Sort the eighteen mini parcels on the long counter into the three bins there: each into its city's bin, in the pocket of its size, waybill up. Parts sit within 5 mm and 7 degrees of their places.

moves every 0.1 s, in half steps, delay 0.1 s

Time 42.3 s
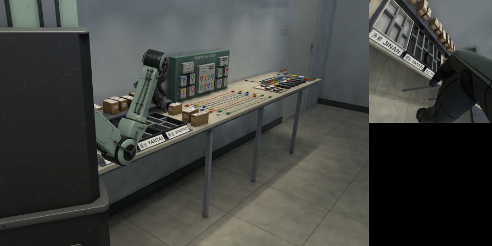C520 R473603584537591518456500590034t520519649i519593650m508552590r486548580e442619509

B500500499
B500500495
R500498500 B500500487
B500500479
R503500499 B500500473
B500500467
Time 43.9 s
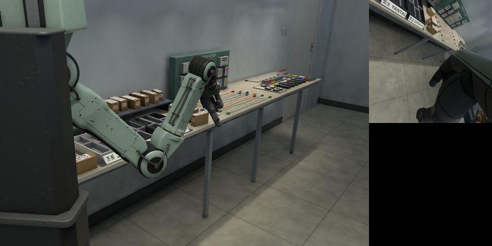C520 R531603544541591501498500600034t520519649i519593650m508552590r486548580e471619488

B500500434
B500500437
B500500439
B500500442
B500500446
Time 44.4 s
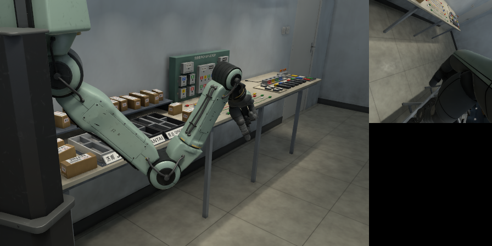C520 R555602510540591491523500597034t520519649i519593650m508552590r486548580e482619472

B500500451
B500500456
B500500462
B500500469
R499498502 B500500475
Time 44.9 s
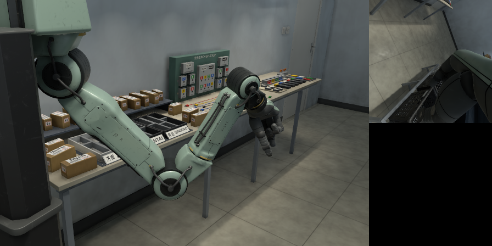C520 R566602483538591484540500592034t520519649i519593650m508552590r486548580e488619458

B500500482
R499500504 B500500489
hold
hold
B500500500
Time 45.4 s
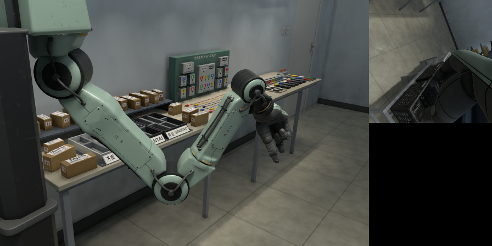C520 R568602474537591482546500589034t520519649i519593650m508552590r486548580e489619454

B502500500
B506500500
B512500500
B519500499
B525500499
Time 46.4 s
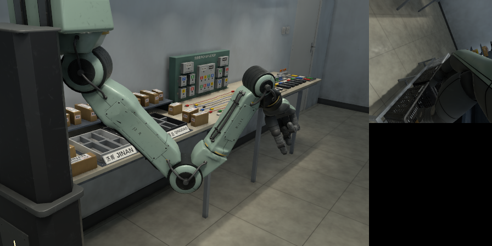C520 R580602490537591482546499589034t520519649i519593650m508552590r486548580e501619470

B554500499
B557500498
B559500498
B561500498
B562500498
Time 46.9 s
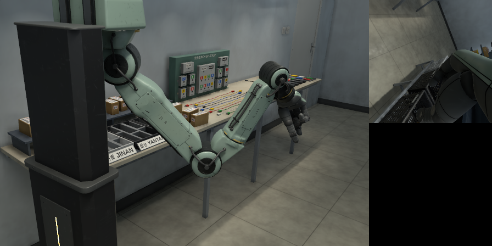C520 R597602514537591481546500589034t520519649i519593650m508552590r486548580e518619495

B564500498
B564500499
B563500499
B562500498
B561500498
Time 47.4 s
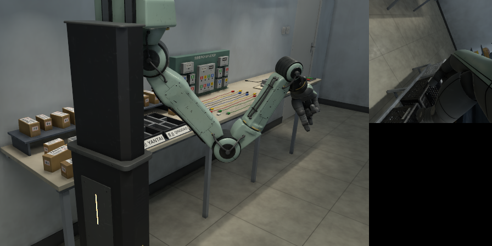C520 R617603543537591481547500588034t520519649i519593650m508552590r486548580e538619524

B559500498
B557500498
B553500499
B549500499
B545500499
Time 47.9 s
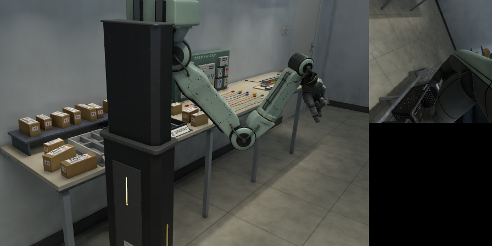C520 R638603571536591481547500588034t520519649i519593650m508552590r486548580e559619554

B540500499
B535500499
B530500499
B525500499
B519500499
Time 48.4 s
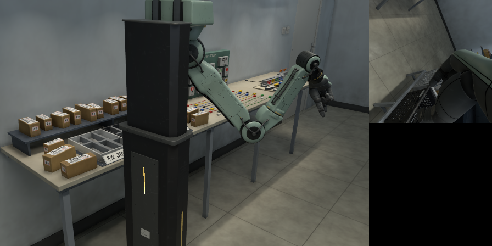C520 R648603585536591480548500588034t520519649i519593650m508552590r486548580e569619567

B512500500
B506500500
hold
hold
hold
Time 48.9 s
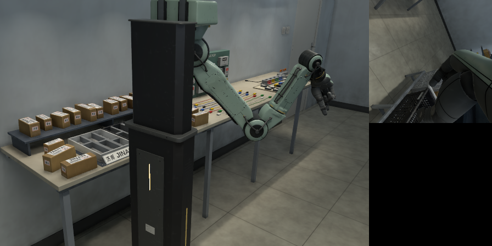C520 R652602590536591480548500588034t520519649i519593650m508552590r486548580e572619572

hold
hold
B501500502
B504500508
B508500517
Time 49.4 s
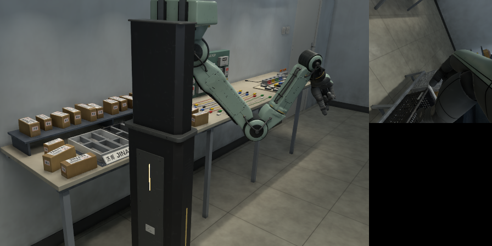C520 R652602590536591481548500588034t520519649i519593650m508552590r486548580e572619572

B511500526
B515500534
R500500504 B518501541
R499500504 B521501548
B523501552
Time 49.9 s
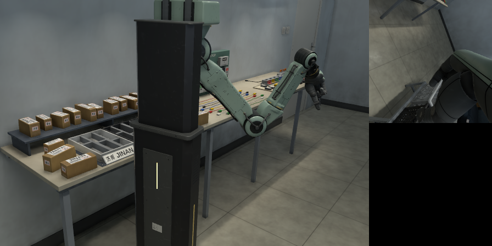C520 R651602613538591485538500593034t520519649i519593650m508552590r486548580e573619586

B526501556
B527502561
B528502564
B529502563
R497498501 B529502563
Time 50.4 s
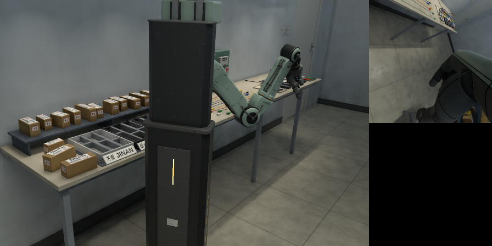C520 R639603665541591495514500599034t520519649i519593650m508552590r486548580e570619623

B528502563
B527502561
B526502558
B525501554
B522501548
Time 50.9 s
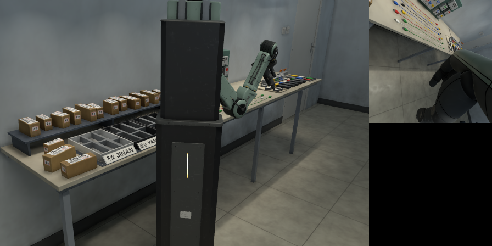C520 R616602710541591504490500599034t520519649i519593650m508552590r486548580e559619652

R501500498 B519501543
B516501536
R501498496 B513501528
B509501520
R501500496 B505501512
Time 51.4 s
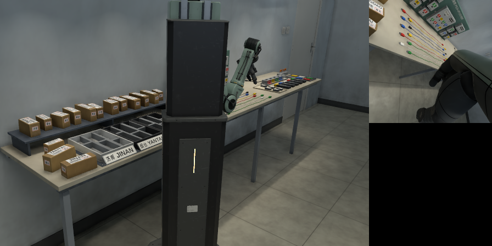C520 R599602732540591510477500597034t520519649i519593650m508552590r486548580e552619665

R504500495
hold
R501498498
hold
hold
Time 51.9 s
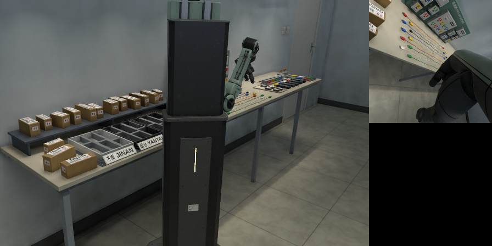C520 R597602734540591511475500597034t520519649i519593650m508552590r486548580e551619667

hold
hold
R484512507501496498500
R464526514501492498500
R443542525501490496500
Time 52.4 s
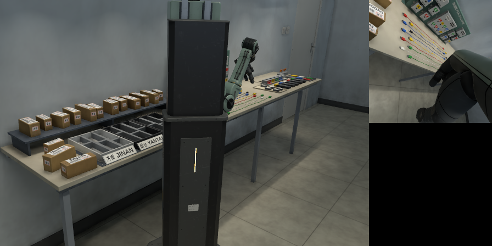C520 R595603735540591511474500596034t520519649i519593650m508552590r486548580e549620667

R428556530502486494500
R420562533502484494500
R420562533502484494500
R420562533502484494500
R420562533502484494500
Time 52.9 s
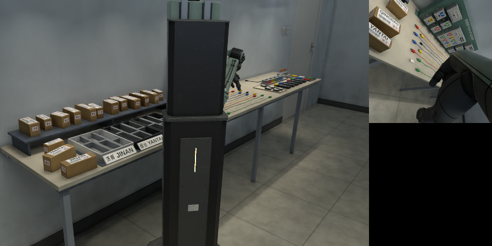C520 R576618744542589518461500592034t520519649i519593650m508552590r486548580e534629662

R420562535504482495500
R420562535504482495500
R420562533504484495500
R420562533504484495500
R420564533504482495500
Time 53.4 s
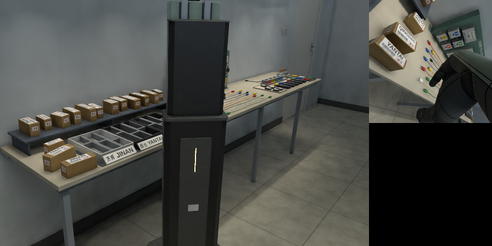C520 R554635754544586527447501585034t520519649i519593650m508552590r486548580e519636655

R420562533506482496500
R422560534505484498500
R428556532505484498500
R443546525503486497500
R461530517503492499500
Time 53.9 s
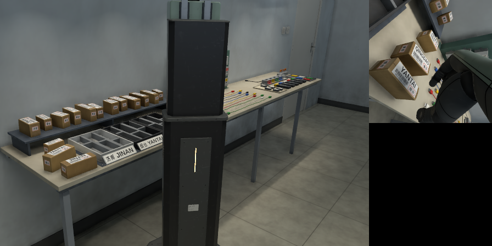C520 R531654765543583537434501575034t520519649i519593650m508552590r486548580e509639649

R482514508502496501500
R495504502502498501500
R500500500
hold
R500502500
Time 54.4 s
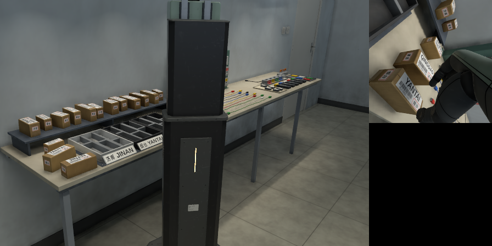C520 R527656767542582539432500573034t520519649i519593650m508552590r486548580e509640648

R500516500
R497532501
R496544500500498500500
R497550501
R499544502
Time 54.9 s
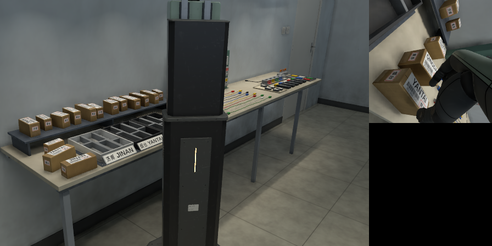C520 R527663767542582539431500573034t520519649i519593650m508552590r486548580e508640646

R498530499
R498514499
R500504500
hold
hold
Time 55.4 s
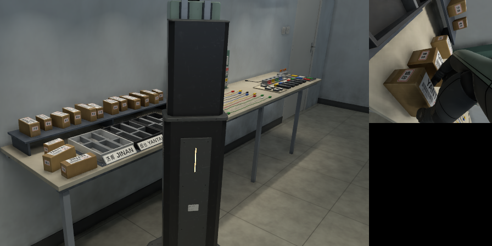C520 R526670767542582540431500573034t520519649i519593650m508552590r486548580e508641644

Rt500504500i500496500
Rt500505500i500494500
Rt500505500
Rt500504500i501494500
Rt500504500i501494500
Rt500501500i500498500
Rt500504499i500495499m500500498r500500498
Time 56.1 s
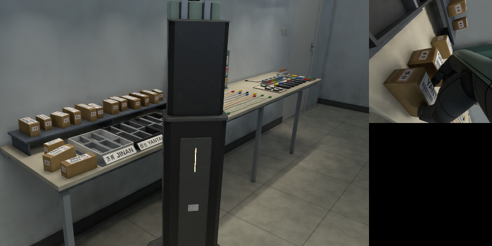C520 R527670767542582540431500573026t520524649i520586651m508552590r486548580e508641645

Rt500509498i500492498m500499496r500500496
Rt500511498i501490498
Rm500500496r500500496
R500488500t501511498i502490498m500500496r500500497
R500466500m500500496r500500497
R500440500500494500500m500500496r500501497
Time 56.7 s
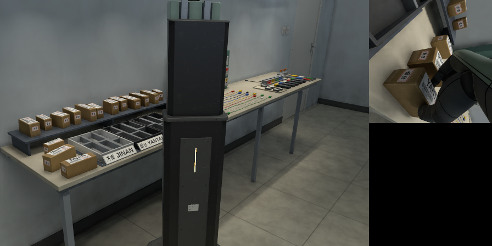C520 R527669767542582540431500573024t520525648i520585650m508552584r487548575e508641645

R499418497499484502500
R490412492499476502500m500500496r500501497
R475422486500470500500
R454444480498468499500m500500497r500501497
R432464471497466501500
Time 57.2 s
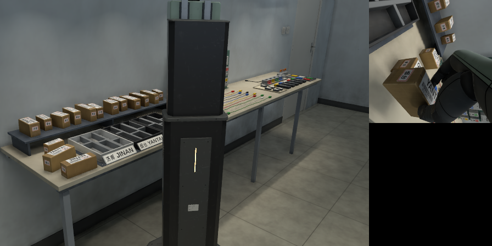C520 R524649766534582546420499560024t520525648i520585650m508552579r486550570e511639651

R417482466497462501500m500501498r500501498
R413496464497462501500
R413504464497462501500
R413506464497462501500
R411506465497460501500
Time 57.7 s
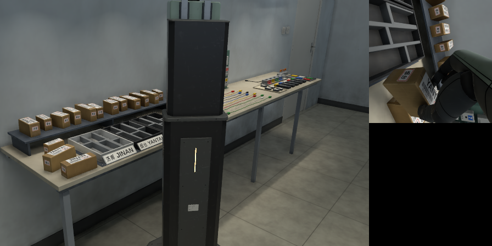C520 R501644758517583554404500529024t520525648i520585650m508553576r486551568e508639650

R411506465497460501500
R411506463497460501500
R411506463497460501500
R411506465497462501500
R411506465497462501500
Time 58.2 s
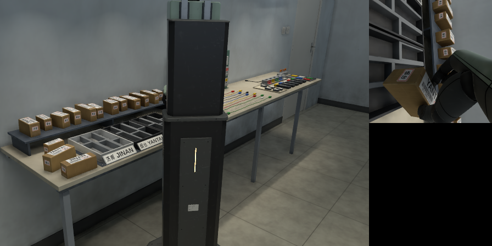C520 R476646748497583555400501493024t520525648i520585650m508553576r486551568e504639650

R411506465497460501500
R412504468497460501500
R412504466497462501500
R412504466497462501500
R412506468497462501500
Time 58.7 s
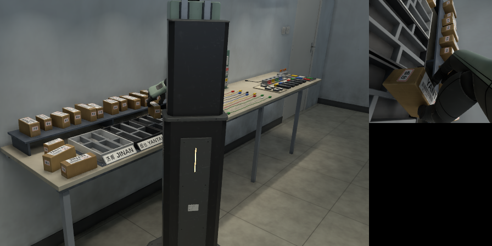C520 R448648738476584548411501454024t520525648i520585650m508553576r486551568e497638655

R412506468497460501500
R416508467498462499500
R422510470500466500500
R440516479499474502500
R466520487499484502500
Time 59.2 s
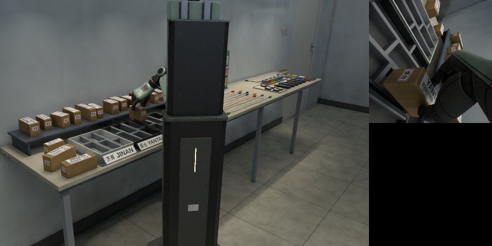C520 R426650730463585537430501429024t520525648i520585650m508553576r486551568e490635660

R487516495
R498508499
hold
hold
Rt502510499i500489498m500501500r500501499
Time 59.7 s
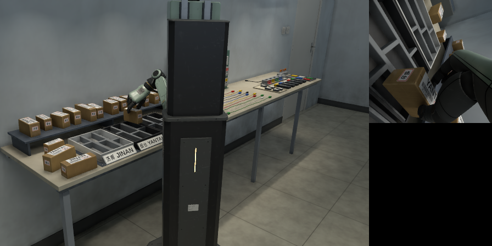C520 R422653728460585534435500424024t520525648i520585650m508553576r486551568e488635660

R500504500498500499500
R499514502496500500500
R499520504
R499520502
R497518501
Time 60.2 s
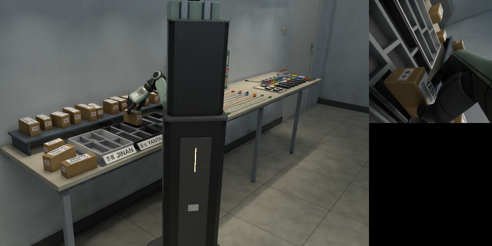C520 R421656729460585533435498424025t521525649i520585650m508554576r486552567e488635660

R497516503
R497522501
R503532499503500503500t499511498i501490498
R506536496506500507500
R507534492506500507500
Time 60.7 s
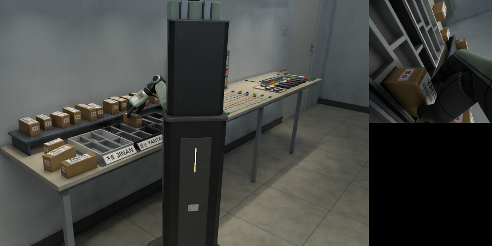C520 R421663729459585533435498424025t521525649i520585650m508554576r486552567e489635659

R506522496
R503510499501500503500
hold
hold
hold
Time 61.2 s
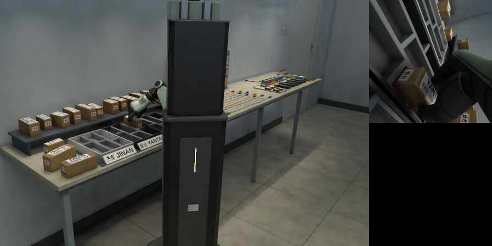C520 R422668728456582536435498424025t520526649i520585650m508554576r486552567e491637655

Rt501505499i501494499
R500500500t500499500i500499500
Ri500501500
R498496499
R498484499t500499500i500501500
R495470496500502500500i500501500
R481464482498508499500t500495500i500505500m500500501r500500501
R464466465496516499500m500499506r500498506
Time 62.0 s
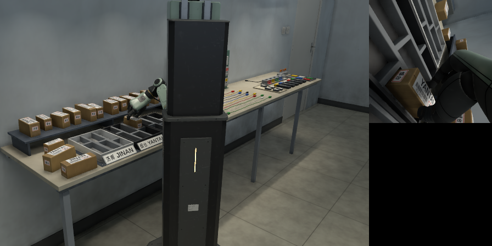C520 R420662727457583536433498426030t519522649i519589650m508554576r486552567e490637654

R444476446493524497500t500497500i500503500m500500507
R430488432491530496500t500500499m500500507r500499506
R425496428493534497500t500501500m500500507r500499506
R426498426493534497500m500499506r500499506
R426500426492534499500
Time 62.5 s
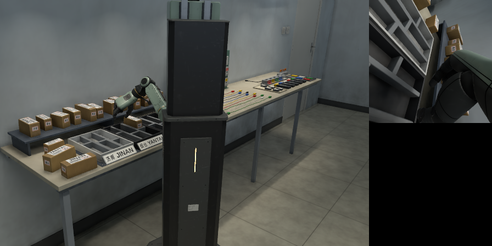C520 R404659711470587540416497445033t519520648i519592650m508553586r487549576e488640644

R426502426491534501500m500500502
R423500427491532501500r500500501
R423500427491532501500
R425502428490534503500
R425502428490534503500
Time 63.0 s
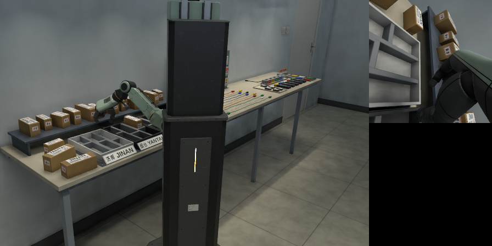C520 R383659691484590540403494475033t520520649i519592650m508553589r486549579e485641634

R425502428492532503500
R425500428492532503500
R425500428490534505500
R425500428492534505500
R425500428492532505500
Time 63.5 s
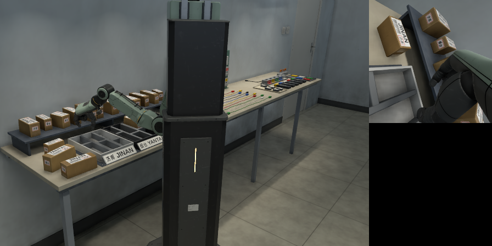C520 R363660671495593535401491509033t520520649i519592650m508553589r486549579e474639630

R427500429492532505500
R427500429492534505500
R427500429493534508500
R429500429493532508500
R435500434493530506500
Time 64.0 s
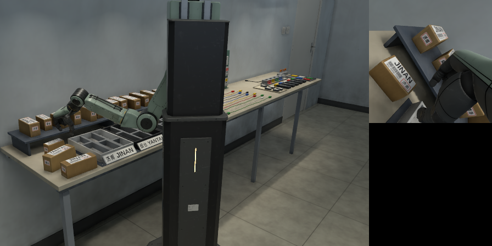C520 R342660652500596529409488541033t520520649i519592650m508553589r486549579e456633624

R449500450496522505500
R466500467496516505500
R484498485
R496498494
hold
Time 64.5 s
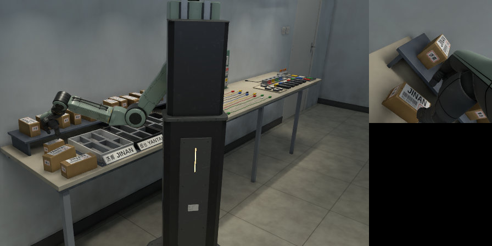C520 R332660642502597526418487555033t520520649i519592650m508553589r486549579e443625618

hold
R501516503
R500532504502502501500
R500542504
R501544503
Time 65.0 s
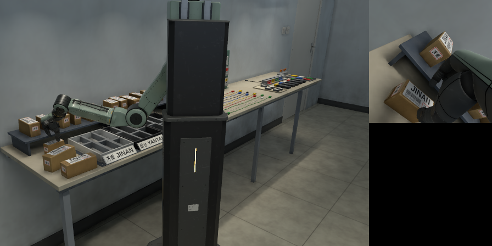C520 R332665642502596527418486556033t520520649i519592650m508553589r486549579e443625618

R502538501
R502528501
R500514500
hold
R500500500
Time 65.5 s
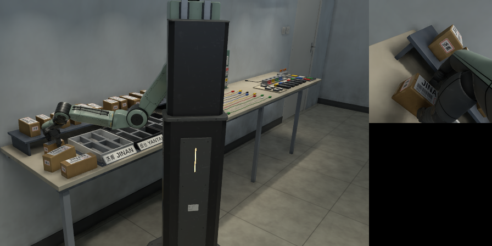C520 R332673642501596527418486556033t520520649i519592650m508553589r486549579e444626618

hold
Rt500502500i500497500
Rt500505500i500494500
hold
Rt500504500i500494500
Rt500499500i500498500
Rt500503499i501495499
Rt500508498i501492498m500500497r500500497
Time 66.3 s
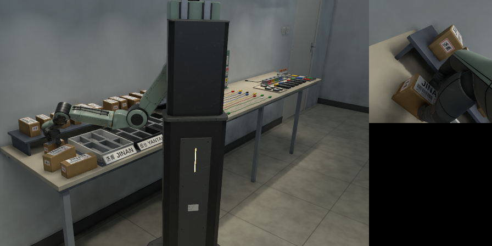C520 R332672642501596527418486556027t520523649i519587650m508553589r486549579e444626618

Rt500511498i501490498m500500496
R500496500r500500496
R500478500t501511499m500500496r500500497
R502456501m500500496r500500497
R504434500500490500500m500500496r500500497
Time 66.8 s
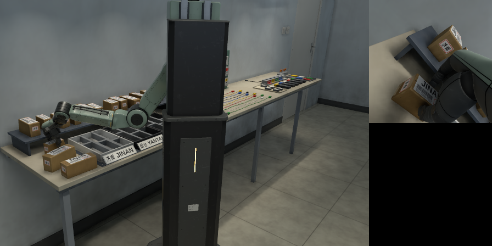C520 R332671642501596527418486555025t519525648i520585650m508553585r487549575e444626618

R510422502500478500500t501510498i501490498m500500496r500501497
R524428505502472501500
R539442509503470499500m500500497r500501497
R557462514501468498500m500500497r500501497
R571478517501466498500
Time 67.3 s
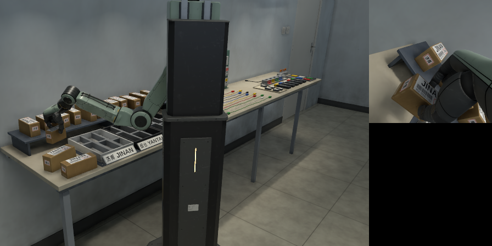C520 R338651643495596528408485535025t520525648i520585650m508553578r486550570e453631622

R580492520503466499500m500501498r500501498
R585500520503464499500
R585506520501464498500
R585508520501464498500
R585508520501464498500
